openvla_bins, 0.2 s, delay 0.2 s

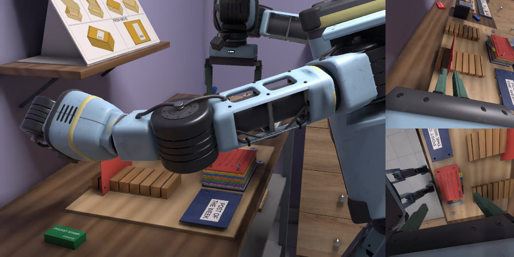R 101 -90 1143, 0 95 31, -95 -9 30, 110. L -228 63 1045, 25 38 89, 95 10 -31, 15. Base. Camera 1357, 0 -95 -31

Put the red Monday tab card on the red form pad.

128 128 128 128 128 128 255 132 135 142 128 127 128 34 128 128 128
